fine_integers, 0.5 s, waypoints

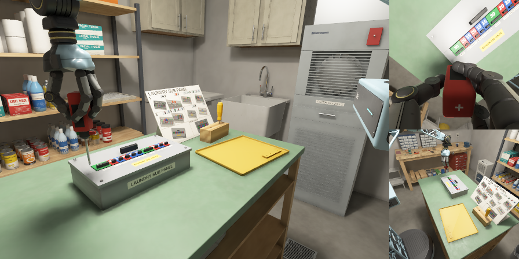R 829 269 278, -4 -4 -100, -83 -56 6, 35, tips 0 -26 174, 30 5 178, 0 32 177, -30 0 177. Camera 252 626 424, 47 -82 -31, -86 -50 1
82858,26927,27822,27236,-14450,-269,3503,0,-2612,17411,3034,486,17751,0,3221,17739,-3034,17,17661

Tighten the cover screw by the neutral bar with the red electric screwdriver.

93076,25177,28287,27385,-14375,-200,2013,0,-3,16357,3034,7,17569,0,-211,16347,-3034,-121,17581
